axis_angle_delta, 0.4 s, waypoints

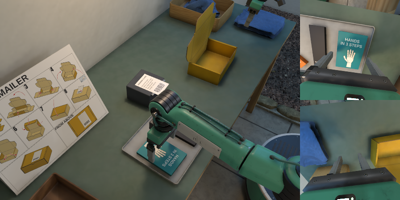R 591 -168 141, 13 2 -99, -8 100 1, 50. L 578 600 57, 0 0 -100, 4 100 0, 108. Base. Camera 335 1044 838, 37 -56 -74, -82 -57 1

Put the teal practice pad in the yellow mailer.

right position: -0.1 -0.1 0.0
left position: 0.0 -0.2 -4.0; rotation: 0.74 -0.64 0.23 0.3
base: 0.0 0.0 0.0
